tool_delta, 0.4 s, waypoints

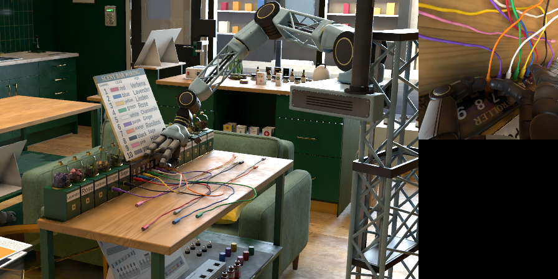R -158 649 2373, -31 84 -45, -30 -53 -79, 3, tips 0 -15 158, 30 95 176, 0 12 160, -30 116 163. Base. Camera 1569, 0 22 98, 100 -2 0

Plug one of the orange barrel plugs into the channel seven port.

R497500500501500504497t500504497i500500500m500492496r500498502 B500500500
